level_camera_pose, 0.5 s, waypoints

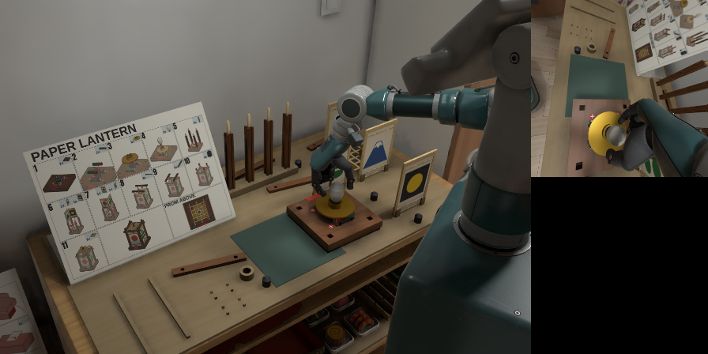R 171 765 1030, 35 94 -3, -93 35 5, 32, tips 15 14 124, 15 80 125, 6 44 74, -10 40 66, -21 39 59. Base. Camera 881, 0 58 82, 100 0 0
R543691507535594497407535505032t500500500i500500500m500500500r500500500l500500500 B500500500

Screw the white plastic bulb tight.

R543691507516594530457534417032
